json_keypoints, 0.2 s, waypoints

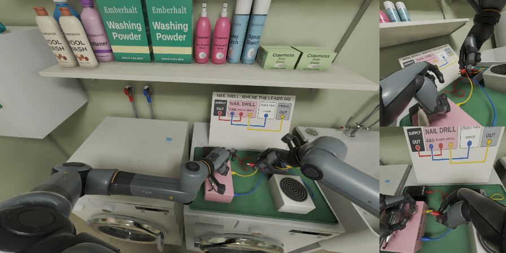R 511 -125 142, -32 56 -76, 91 -3 -41, 0, tips 22 40 124, 25 63 123, 6 44 75, -13 41 67. L 503 -26 124, 36 -46 -81, -87 16 -47, 15, tips 17 -25 107, 26 -68 109, 6 -44 75, -13 -41 66. Base. Camera 130 26 628, 71 23 -66, 31 -95 0
{"right": {"points": [549.2, -193.1, 233.3, 501.9, -125.1, 145.9, 520.1, -125.8, 137.7], "thumb": [21.6, 40.0, 123.9], "index": [25.0, 62.8, 123.2], "middle": [5.6, 43.8, 74.6], "ring": [-13.1, 40.5, 66.7]}, "left": {"points": [459.5, 29.4, 221.1, 487.8, -23.2, 115.6, 517.8, -28.6, 132.0], "thumb": [17.3, -24.8, 107.2], "index": [25.9, -67.7, 109.0], "middle": [5.6, -44.0, 74.7], "ring": [-13.1, -40.6, 66.4]}, "base": [0.0, 0.0, 0.000]}

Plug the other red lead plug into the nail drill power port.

{"right": {"points": [528.9, -174.2, 194.0, 488.7, -119.9, 94.3, 508.0, -118.3, 89.4], "thumb": [24.6, 56.9, 117.4], "index": [23.8, 50.5, 118.7], "middle": [5.6, 43.8, 74.5], "ring": [-13.1, 40.5, 66.0]}, "left": {"points": [459.7, 30.1, 221.1, 487.8, -22.4, 115.4, 517.6, -27.9, 131.7], "thumb": [17.4, -24.7, 107.2], "index": [25.8, -68.0, 109.0], "middle": [5.6, -43.9, 74.1], "ring": [-13.3, -40.7, 66.8]}, "base": [0.0, 0.0, 0.001]}
